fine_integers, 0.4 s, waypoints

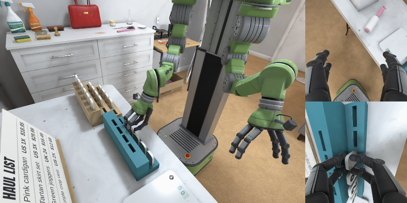R 603 63 66, 41 -4 -91, -91 8 -41, 9, tips 18 -31 147, 18 -7 134, -18 -7 134, -18 -31 147. L 422 490 188, 36 31 -88, 74 -67 7, 126, tips 18 74 147, 18 -74 147, -18 -74 147, -18 74 147. Base. Camera 895 496 611, -54 -59 -60, -77 64 6
60325,6291,6593,-19010,20836,-4527,856,1843,-3150,14669,1842,-694,13405,-1842,-702,13389,-1842,-3070,14675,42154,49043,18781,-26593,-12141,-7151,12610,1842,7401,14657,1842,-7408,14653,-1842,-7408,14653,-1842,7408,14653,0,0,0

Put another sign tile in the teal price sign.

60870,3231,12390,-19009,20845,-4521,840,1843,-3187,14637,1842,-708,13407,-1842,-716,13391,-1842,-3102,14676,42127,49012,18672,-26589,-12148,-7153,12610,1842,7401,14657,1842,-7409,14653,-1842,-7409,14653,-1842,7409,14653,1,10,1
